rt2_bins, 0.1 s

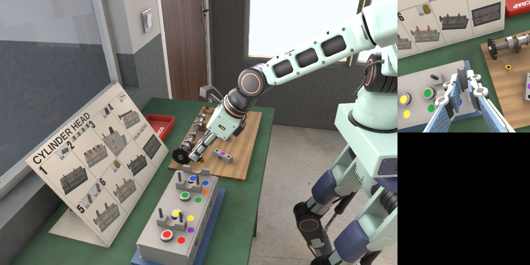R 558 83 154, 53 -18 -83, -31 -95 1, 14. Base. Camera 532 778 688, 2 -83 -56, -100 1 -6

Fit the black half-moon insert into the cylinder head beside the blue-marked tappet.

0 128 128 122 128 128 128 241 128 128 128
